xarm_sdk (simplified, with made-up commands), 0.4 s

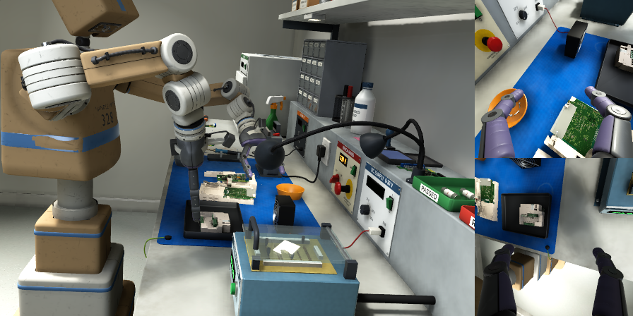R 345 -370 150, 12 38 -92, 6 -92 -38, 126, tips 0 -74 146, 0 74 147. L 556 6 95, 33 -64 -69, -89 -46 0, 102, tips 0 60 146, 0 -59 147. Camera 335 -1299 469, 10 96 -25, 99 -8 8
right.set_servo_cartesian([345.5, -369.8, 150.4, -157.6, -7.6, 0.9])
right.set_gripper_position(850)
right.move_thumb(0.0, -74.4, 146.1)
right.move_index(0.0, 73.6, 146.7)
left.set_servo_cartesian([556.1, 5.6, 95.3, 179.9, -46.2, -62.2])
left.set_gripper_position(690)
left.move_thumb(0.0, 59.8, 146.1)
left.move_index(0.0, -59.1, 146.8)

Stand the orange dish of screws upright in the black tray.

right.set_servo_cartesian([345.6, -369.6, 150.4, -157.7, -7.6, 0.9])
left.set_servo_cartesian([611.1, 66.8, 85.9, 180.1, -42.9, -48.5])
left.set_gripper_position(691)
left.move_thumb(0.0, 59.9, 146.1)
left.move_index(0.0, -59.1, 146.7)
